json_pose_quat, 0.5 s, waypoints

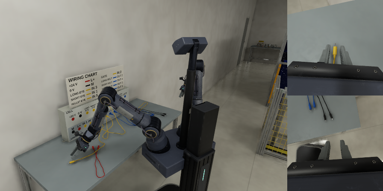R 406 -407 255, 37 8 -93, 20 -98 0, 26. L 350 636 58, 4 71 -71, 100 -7 -1, 26. Base. Camera -727 824 890, 76 -53 -37, -57 -82 2
{"right": {"position": [0.406, -0.407, 0.255], "rotation": [0.019, -0.976, -0.100, -0.192], "gripper": 0.026}, "left": {"position": [0.350, 0.636, 0.058], "rotation": [0.263, -0.676, -0.630, -0.278], "gripper": 0.026}, "base": [0.000, 0.000, 0.000]}

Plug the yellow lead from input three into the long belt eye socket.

{"left": {"position": [0.352, 0.641, 0.027], "rotation": [0.260, -0.675, -0.631, -0.280]}}
